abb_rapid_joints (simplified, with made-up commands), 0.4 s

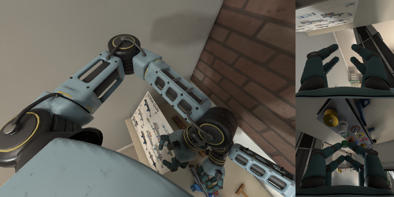R joints 55 47 -96 108 86 -96 136, 230 -210 998, -61 -19 -77, 31 -95 0, 12, tips 18 -14 131, 19 15 131, -19 7 130, -19 -6 130. L joints 96 9 -95 120 -69 92 -26, 213 10 1198, -24 24 -94, -72 -69 0, 30, tips 18 23 131, 19 -23 131, -19 -23 131, -19 23 131. Torso joints 924. Base. Camera 118 36 1617, 52 31 -80, 50 -86 0
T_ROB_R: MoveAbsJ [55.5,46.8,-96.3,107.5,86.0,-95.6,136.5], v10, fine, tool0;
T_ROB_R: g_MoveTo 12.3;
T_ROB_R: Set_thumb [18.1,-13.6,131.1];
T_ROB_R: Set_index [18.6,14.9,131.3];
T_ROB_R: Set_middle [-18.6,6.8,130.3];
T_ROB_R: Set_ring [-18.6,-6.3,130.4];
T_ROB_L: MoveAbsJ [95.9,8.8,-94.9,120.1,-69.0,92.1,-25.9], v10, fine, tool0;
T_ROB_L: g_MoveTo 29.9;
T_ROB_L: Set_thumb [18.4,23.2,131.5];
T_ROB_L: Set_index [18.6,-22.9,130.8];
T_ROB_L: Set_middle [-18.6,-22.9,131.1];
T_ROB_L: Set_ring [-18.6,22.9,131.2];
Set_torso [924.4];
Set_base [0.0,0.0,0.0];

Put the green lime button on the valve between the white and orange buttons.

T_ROB_R: MoveAbsJ [54.2,45.4,-96.9,104.6,85.0,-94.3,135.1], v40, fine, tool0;
T_ROB_R: g_MoveTo 0.0;
T_ROB_R: Set_thumb [18.1,-9.9,129.9];
T_ROB_R: Set_index [18.6,8.8,129.2];
T_ROB_R: Set_middle [-18.6,3.2,128.9];
T_ROB_R: Set_ring [-18.6,-2.7,129.0];
T_ROB_L: g_MoveTo 29.7;
T_ROB_L: Set_thumb [18.4,23.1,131.5];
T_ROB_L: Set_index [18.6,-23.0,130.8];
T_ROB_L: Set_middle [-18.6,-22.1,130.3];
T_ROB_L: Set_ring [-18.6,22.8,131.2];
Set_base [0.1,0.1,0.0];
